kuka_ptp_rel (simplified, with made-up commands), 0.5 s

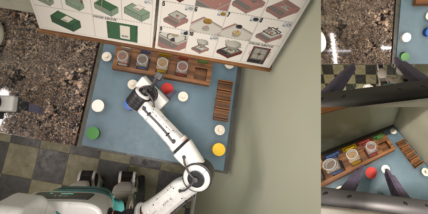R joints 125 46 -120 97 80 -85 93, 569 -356 170, 38 -38 -84, -71 -70 0, 68. L joints 116 34 -81 87 -68 114 -120, 440 175 279, 0 0 -100, 0 -100 0, 128. Torso joints 371. Base. Camera 332 -328 1158, 15 0 -99, 2 -100 1

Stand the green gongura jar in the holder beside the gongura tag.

R: PTP_REL {A1 -2.88, A2 -12.91, A3 1.01, A4 -1.29, A5 14.29, A6 -16.35, A7 43.46}
L: PTP_REL {A1 0.12, A2 -0.11, A3 0.03, A4 -0.22, A5 0.05, A6 0.14, A7 -0.05}
SET_torso({t1 -1.3})
